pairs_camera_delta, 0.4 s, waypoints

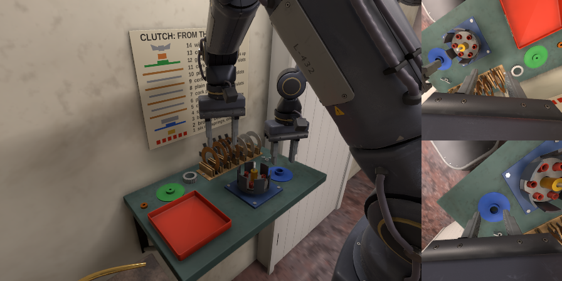R 214 55 680, 5 90 43, -99 10 -11, 44. L 30 1 608, 4 90 43, -99 8 -8, 53. Base. Camera 408, -4 -90 -43

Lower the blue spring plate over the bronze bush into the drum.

R: position x=-5 y=+1 z=+3 rotation rx=+0.2 ry=-0.2 rz=+0.3 | L: position x=-76 y=+22 z=+36 rotation rx=-0.6 ry=-22.8 rz=-11.1 | base forward=+0 left=+0 turn_left=+0.0
